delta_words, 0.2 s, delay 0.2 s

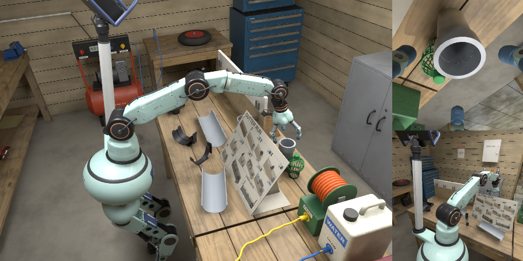R 367 861 1129, 23 97 -1, 88 -21 43, 99, tips 0 -58 147, 49 29 147, -50 29 147. Base. Camera 1068, -4 58 81, 100 6 0

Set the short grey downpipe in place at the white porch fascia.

R right 5 down 21 near 1 tipaway 0 open 1t500500500i500500500m500500500
